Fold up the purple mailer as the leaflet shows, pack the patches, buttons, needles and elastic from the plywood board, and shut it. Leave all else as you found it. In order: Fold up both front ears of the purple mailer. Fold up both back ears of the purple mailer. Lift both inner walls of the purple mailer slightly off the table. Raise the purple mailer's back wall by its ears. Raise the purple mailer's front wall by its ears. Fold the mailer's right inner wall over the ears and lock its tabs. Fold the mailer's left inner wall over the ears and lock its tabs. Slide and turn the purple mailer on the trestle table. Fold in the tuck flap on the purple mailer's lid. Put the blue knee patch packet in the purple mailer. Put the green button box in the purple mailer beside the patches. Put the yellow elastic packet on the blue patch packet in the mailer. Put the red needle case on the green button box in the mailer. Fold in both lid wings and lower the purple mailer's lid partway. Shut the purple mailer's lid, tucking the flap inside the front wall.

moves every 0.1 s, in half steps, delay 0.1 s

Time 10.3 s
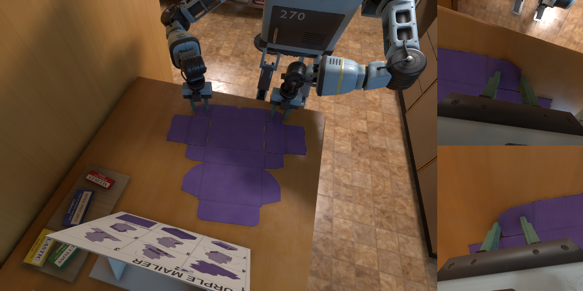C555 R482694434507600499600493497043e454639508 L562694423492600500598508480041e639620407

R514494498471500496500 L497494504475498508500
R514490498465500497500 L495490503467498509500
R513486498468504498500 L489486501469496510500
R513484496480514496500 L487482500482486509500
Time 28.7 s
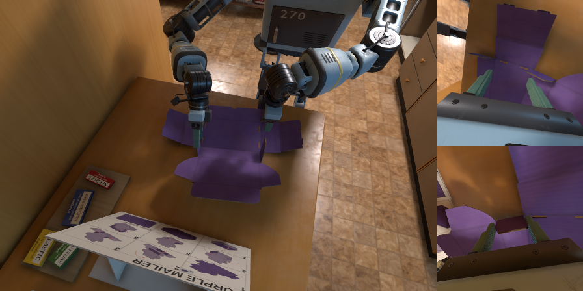C555 R483682382496587451508550586063e461634481 L543664394502597523490523403074e613606411

R501502515462498505500 L500502500
R499504516462500505500 L500510500
R499504516461500503500 L500520500
R499506516461500503500 L500524500
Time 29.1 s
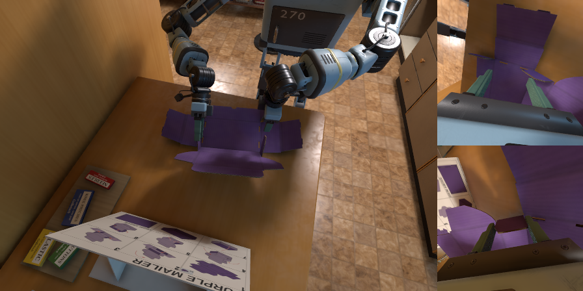C555 R483681386494569428506572569063e457638495 L543666394502597523490523403074e613606411

R501506515464500504500 L500524500
R503506510479500503500 L500524500
L500524500
L499522498
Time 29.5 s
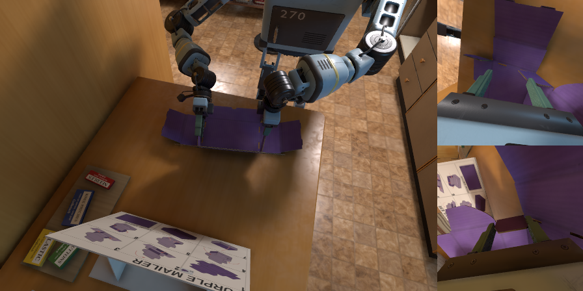C555 R483682388493552415505585552063e458643506 L543671395502597523490523403074e612609412

L499524498
L500524500
hold
hold
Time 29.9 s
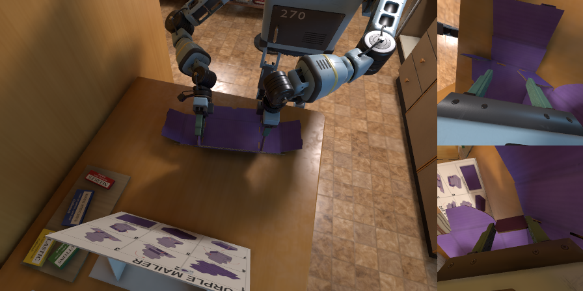C555 R483682389493552415505585552063e458643506 L543671394502598521490521403072e612610412

R499504498502498499517
hold
hold
R498500496
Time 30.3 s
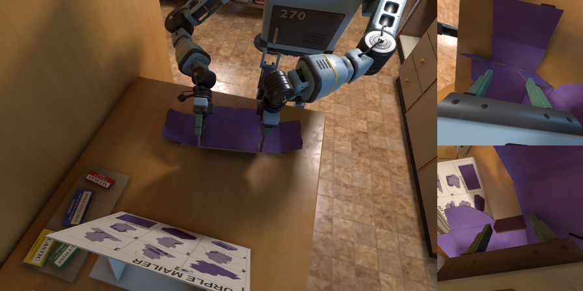C555 R484682389494553415505585553080e458643506 L543671394502598520490520403072e612610412

R502500499
R518492509
R532478520503500501500
R529452519
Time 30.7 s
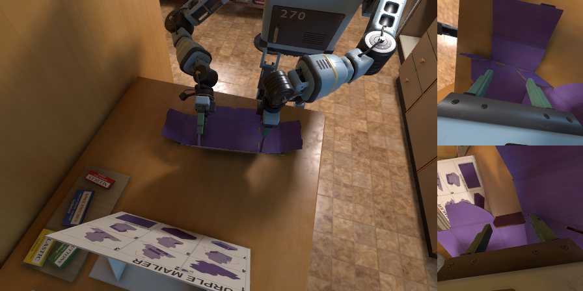C555 R486681391494553416505585553080e458643506 L543671394502598520490520403072e612610412

R518432514502504495500
R506442522500514478500 L503522507
R499464536497524461500 L503522512
R497486546496532451500 L503522516
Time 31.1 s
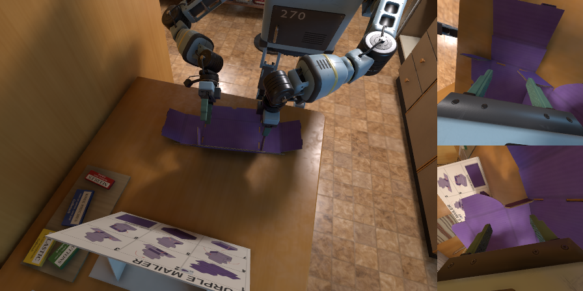C555 R490668396494554416517583553080e455640508 L543672395502598520490520403073e613610412

R496498546496536446500 L504520518
R496506546496536446500 L504518518e506506499
R496508548495536447500 L506516517
R497506550495536447500 L504516518
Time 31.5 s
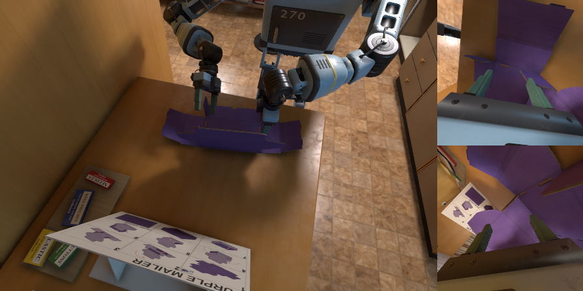C555 R489668407493555417561568540080e455640519 L543673398502598521489521403073e614611411

R497506550496536446500 L504514518
R497506550496536444500 L503512512
R497506550496536444500
R497506550496536446500
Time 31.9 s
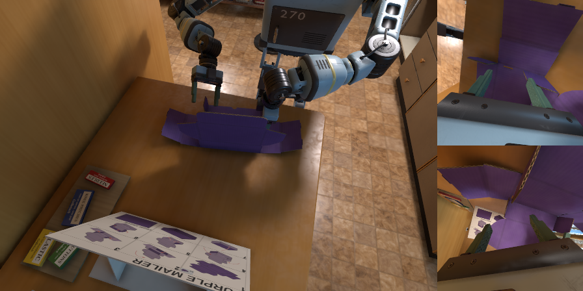C555 R488669418494555417591537517080e458642532 L543674401502598522489522403073e616611411

R496508548496534449500
R498524537496526460500
R499536525498518472500
R499526512500510487500
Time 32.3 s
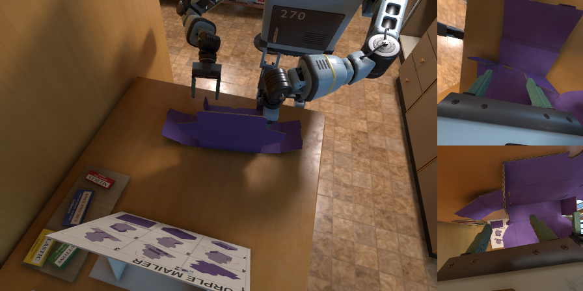C555 R487672428494556417600503495080e466646545 L544674401502598522489522403073e616611411

R499510503
hold
R500502500500500500500
hold
R499504498
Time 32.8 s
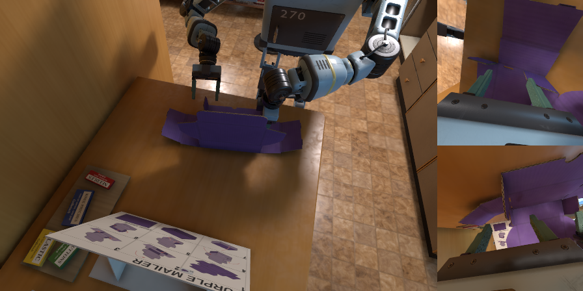C555 R487674429494556417600500492080e469648548 L544674401502598522489522403073e616611411

R500514496 L502506499504500498500
R499526494 L502504499506500499500
R498536492 L500504500508500498500
R498540492500502500500 L502504499508500498500
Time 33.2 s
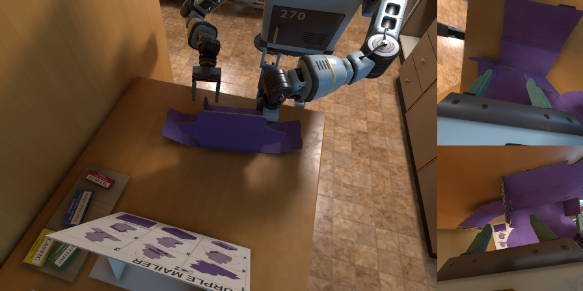C555 R487677428494556417600500492080e470649548 L544674401502597523489524403073e615612411

R498536492 L502504499508500498500
R499532494 L502504499508500498500
R497518495
hold
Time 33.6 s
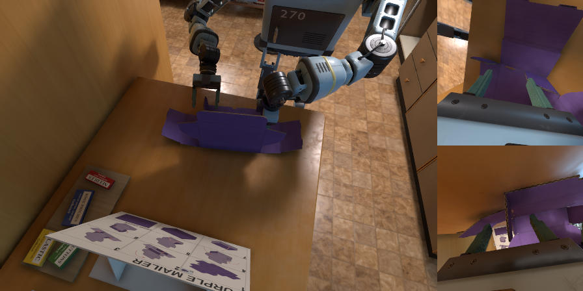C555 R487685427493556417600500491080e473653547 L544673401503596528489528405073e614612412

hold
hold
R500502500500500500460
R500502500500500500460
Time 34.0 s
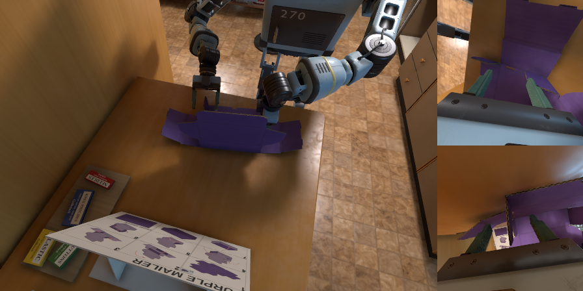C555 R487685426493556417600500491079e474653547 L544673401503596529489529405073e614612412

R500500500500500500460
R500500500500500500460
R500500500500500500460
R499502498500500500471
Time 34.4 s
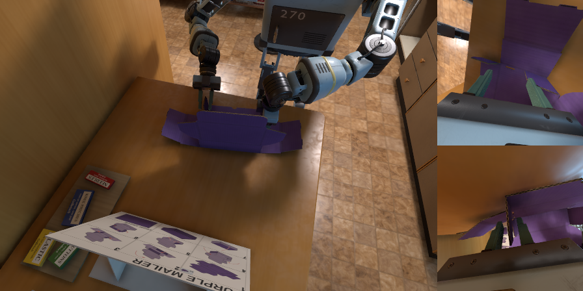C555 R487685427493555417600500491022e474653547 L544673401503596529490529405073e614612412

hold
hold
R500500500509500500500
R498498496523500498500
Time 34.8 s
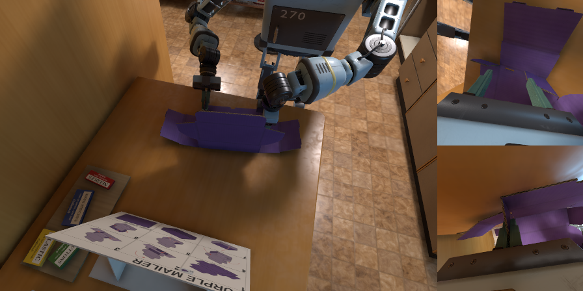C555 R487685426493556417600500491002e474654547 L544673401503596529489529405073e614612412

R498496492536500496500
R497496490539500497500
R497496490538500495500
R498498487539500494500
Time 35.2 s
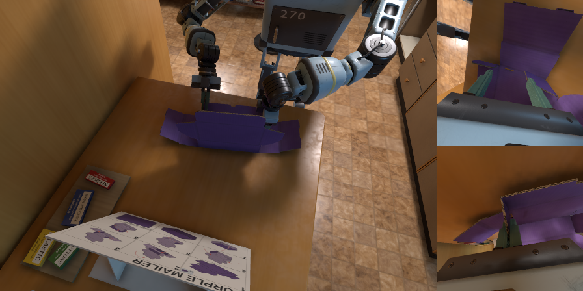C555 R486684424494574433600500490002e466651535 L544673401503596529490529405073e614612412

R498498487540500496500
R498498487539500497500
R498500486538500495500
R498502486538500495500
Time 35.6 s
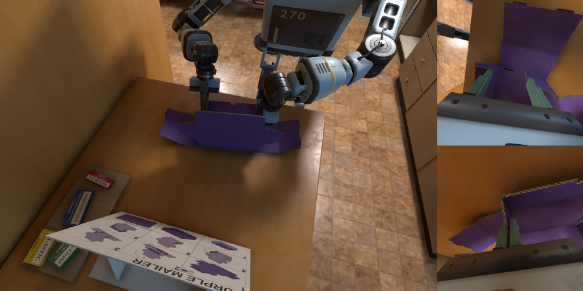C555 R486684422496590457600500491002e463650518 L544673401503596529490529405073e614612412

R498504487538500495500
R500504487538500495500
R500504487538500495500
R500504487538500495500e508480423
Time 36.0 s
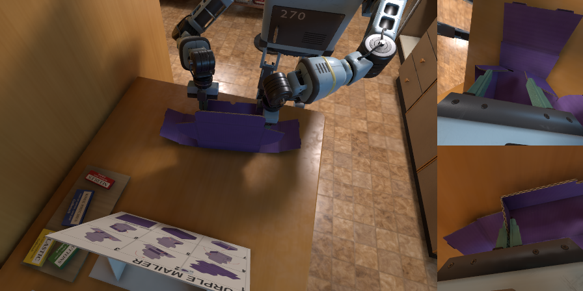C555 R486685419498599484600500491002e465650501 L544673401503596529490529405073e614612412

R500504487538500495500e498466426
R500506487538502495500e499458428
R500508487538502495500e504458429
R498506487538500495500e509458431
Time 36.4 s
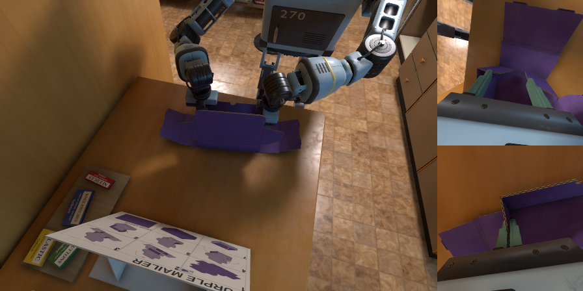C555 R486686416501599512600500491002e465644485 L544673401503596528490529405074e614612412

R499508489538500495500e516462432
R499508489536502496500e523462432
R500508491527502496500e522472448 L501508502494502501500
R499504494513500498500e512486474 L501512502484502503500
